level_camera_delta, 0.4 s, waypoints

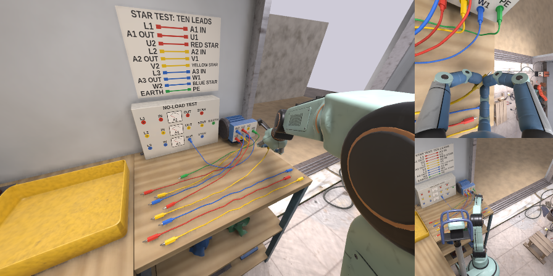R 290 362 545, 16 76 63, 98 -19 -1, 6, tips 0 -12 133, 5 3 130, -12 8 133. Base. Head -24 30. Camera 1307, 0 51 86, 100 0 0

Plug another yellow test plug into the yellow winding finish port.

R483477548507449511494t500504497i499500499m505496496 B500500500 E500500
